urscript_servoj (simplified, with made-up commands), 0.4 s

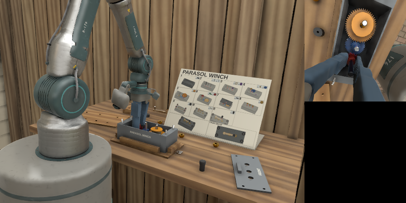R joints -4 14 139 -1 31 -98, 359 21 73, -7 -1 -100, -97 -22 7, 21. Torso joints 169. Base. Camera -350 -740 465, 70 67 -27, 70 -72 4
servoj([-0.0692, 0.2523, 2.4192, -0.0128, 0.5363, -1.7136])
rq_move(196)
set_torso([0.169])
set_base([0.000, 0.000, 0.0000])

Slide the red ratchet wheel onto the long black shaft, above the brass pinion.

servoj([-0.0692, 0.2562, 2.4242, -0.0126, 0.5210, -1.7135])
rq_move(152)
set_base([0.000, 0.000, 0.0001])
